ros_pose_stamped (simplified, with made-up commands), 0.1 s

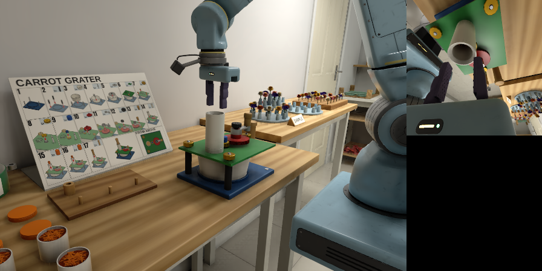R 444 157 218, 1 -2 -100, 99 -16 1, 38. Camera -3 691 328, 64 -72 -28, -75 -67 2
pose: {position: {x: 0.4438, y: 0.1567, z: 0.2183}, orientation: {x: 0.763, y: 0.646, z: -0.005, w: 0.011}}
gripper: {position: 0.0380}

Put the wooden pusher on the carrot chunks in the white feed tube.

pose: {position: {x: 0.4522, y: 0.1202, z: 0.2233}, orientation: {x: 0.763, y: 0.646, z: 0.003, w: 0.000}}
gripper: {position: 0.0550}
